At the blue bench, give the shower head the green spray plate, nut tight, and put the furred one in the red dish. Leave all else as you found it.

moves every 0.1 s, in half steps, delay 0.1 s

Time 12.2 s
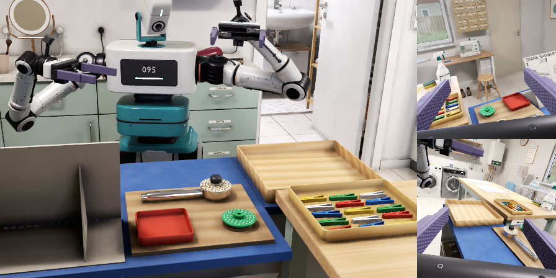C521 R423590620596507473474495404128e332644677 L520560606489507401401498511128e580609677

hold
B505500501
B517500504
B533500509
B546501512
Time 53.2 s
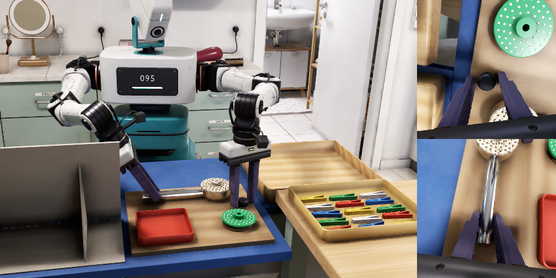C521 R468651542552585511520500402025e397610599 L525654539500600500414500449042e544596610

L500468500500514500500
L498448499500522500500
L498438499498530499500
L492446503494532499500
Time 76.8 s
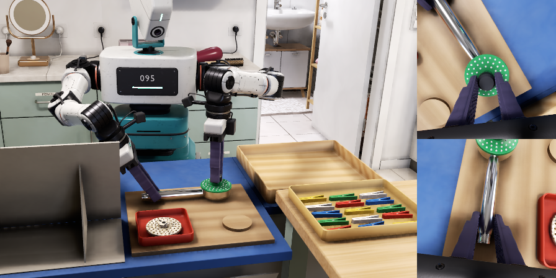C521 R468651542552585511520500402025e397609599 L507641550500600500531500595029e546592612

L500502500500610500500
L500502500500610500500
L500502500503610499500
L500502500501610498500
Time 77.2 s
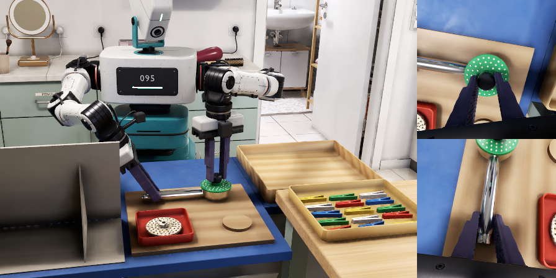C521 R468651542552585511520500402025e397610599 L507642550500600499592500540029e547593612

L500502500500604500510
L500502500500576500509
L500502500500544500500
L500502500500520500500
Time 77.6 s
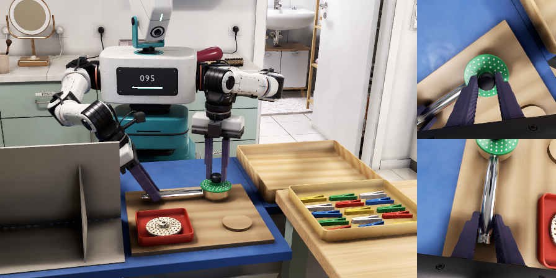C521 R468651542552585511520500402025e397610599 L507642550500600500595500469029e546593612

L501502498500500500500
L501502498500464500500
L500500500500430500500
L500500500500408500500e503492504
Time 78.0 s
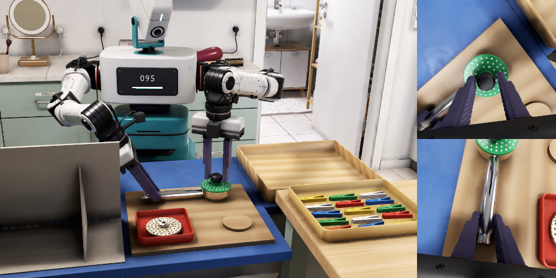C521 R468651542552585511520500402025e396610599 L507642550500600500596500472038e546593612

L500500500500396500500
L500500500500392500500
L499500497500392500500
L501498498500390500500
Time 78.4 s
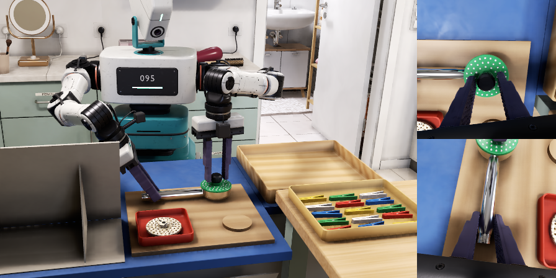C521 R468651542552585511520500402025e397610599 L507642551500600500589500545038e546592612

L500500500500390500500
L500500500499392502500
L500500500499392502500
L500500500500390500500
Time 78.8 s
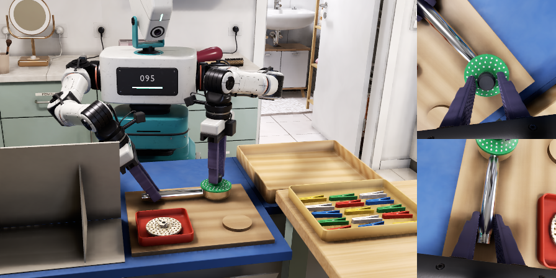C521 R468651542552585511520500402025e397610599 L507642550500600500527500596038e546592612

L498500499500390500500
L500500500500392500500
L501500498500392500500
L501500498500390500500
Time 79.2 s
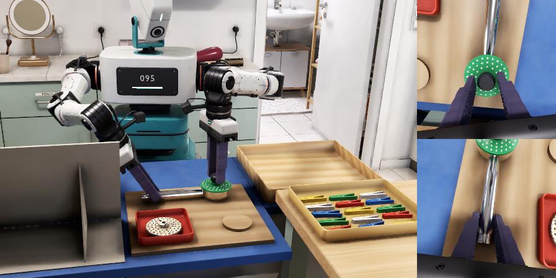C521 R468651542552585511520500402025e397610599 L507642551500600500447500585038e546592612

L500500500500390500500
L500500500500392500500
L500500500500392500500e500494500
L500502500500390500500
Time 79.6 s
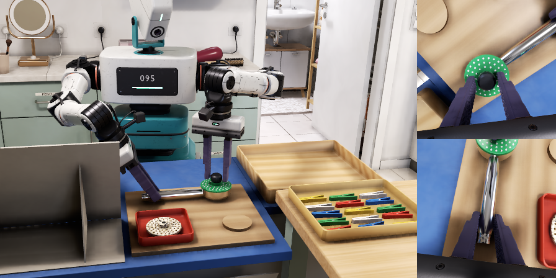C521 R468651542552585511520500402025e397610599 L507642550500600500402500519038e546592612

L500500500500390500500
L500500500500392500500
L500500500500392500500
L500502500500390500500
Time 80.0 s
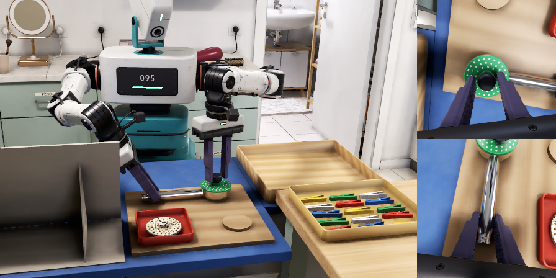C521 R468651542552585511520500402025e397610599 L507641550500600500420500440038e547591612

L500502500502390501500
L500500500502392501500e499490502
L500500500500396500462
L501498498500424500500
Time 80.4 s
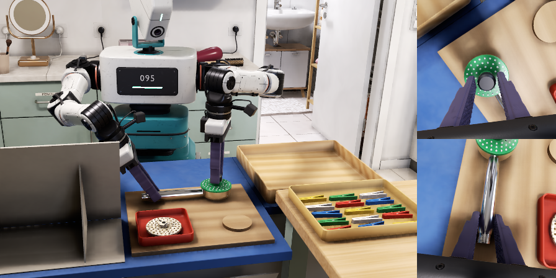C521 R468651542552585511520500402025e396610599 L507642551500600500490500400038e547590613

L500500500500458500500
L498500499500482500500
hold
hold
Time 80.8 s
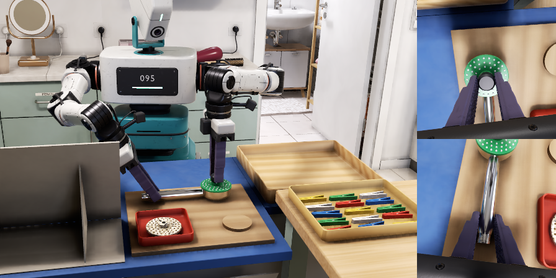C521 R468651542552585511520500402025e396610599 L507641550500600500529500404028e547589613

hold
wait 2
L500502500500536500500
L500502500500572500500
L500502500500592500500
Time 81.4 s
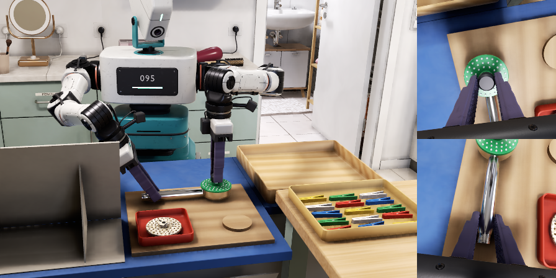C521 R468651542552585511520500402025e396610599 L507641550500600500511500401028e547589613

L500502500500604500500
L500502500500608500500
L500502500500608500500
L500502500500610500500
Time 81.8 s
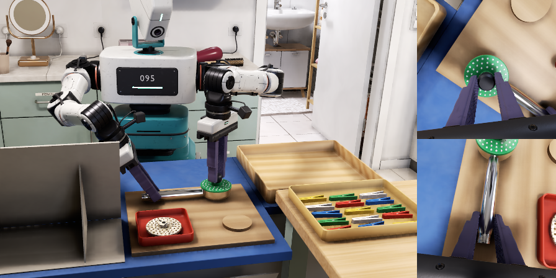C521 R468651542552585511520500402025e396610599 L507641550500600500438500422028e546590612

L500502500500610500500
L500502500502610501500
L500502500502610501500
L500502500501608503500
